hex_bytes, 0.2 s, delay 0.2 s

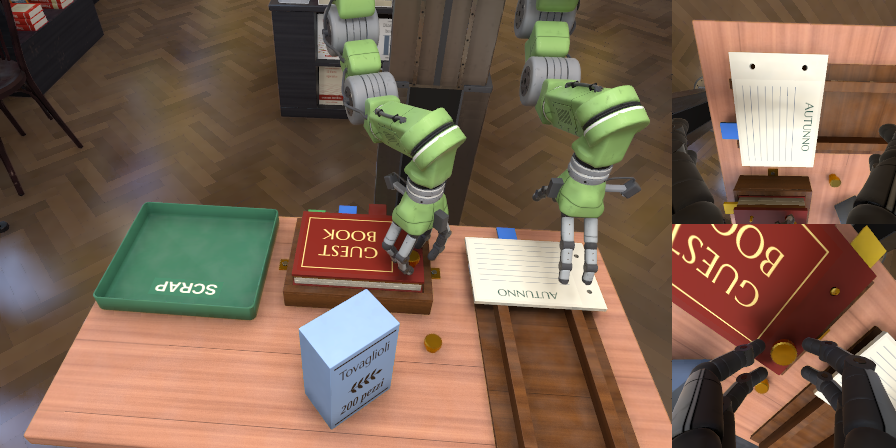R 141 666 607, 0 100 0, 80 0 60, 40, tips 18 -28 146, 18 28 147, -18 28 147, -18 -28 146. L 394 631 612, 0 100 0, -8 0 -100, 126, tips 18 100 127, 18 -102 129, -18 -102 129, -18 102 129. Base. Camera 1609, 0 69 72, 100 0 0

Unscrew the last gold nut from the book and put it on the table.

8087D780180C800D90AED800800800800800800800800800800800800800800800800800800000800800800800800800800800800800800800800800800
